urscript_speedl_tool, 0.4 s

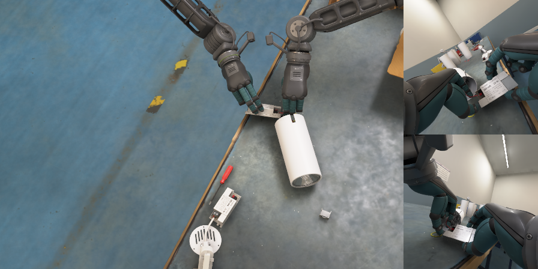R 52 1318 826, 45 67 -59, -3 -65 -76, 34, tips 16 21 124, 24 71 125, 7 70 125, -10 43 56. L 132 1323 807, -7 95 -29, 11 30 95, 10, tips 16 -30 124, 15 -65 126, 6 -44 74, -10 -40 66. Base. Camera 1352, -7 87 49, 100 8 0

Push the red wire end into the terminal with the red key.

speedl(in_tool([0.001, 0.001, 0.001, 0.00, 0.00, 0.00]), a=5) # right
rq_move(204) # right
set_thumb([0.000, 0.000, 0.000]) # right
set_index([0.000, 0.000, 0.000]) # right
set_middle([0.000, 0.000, 0.000]) # right
set_ring([0.000, 0.000, 0.000]) # right
speedl(in_tool([0.005, -0.014, -0.069, -0.18, -0.11, 0.25]), a=5) # left
rq_move(236) # left
set_thumb([-0.002, -0.006, 0.000]) # left
set_index([0.001, 0.009, 0.000]) # left
set_middle([0.000, 0.000, 0.000]) # left
set_ring([0.000, 0.000, 0.000]) # left
set_base([0.000, 0.000, 0.000])
